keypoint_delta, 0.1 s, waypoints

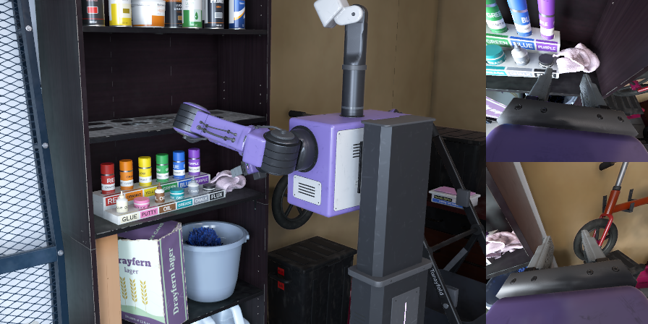R 229 470 1957, -44 0 90, 90 0 44, 55. L -2 447 1850, -54 41 74, 81 0 59, 55. Base. Camera 1422, 0 22 98, 100 0 0

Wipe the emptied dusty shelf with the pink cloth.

R500500500499499498498499499 L499500499502500501501500502 B500500457
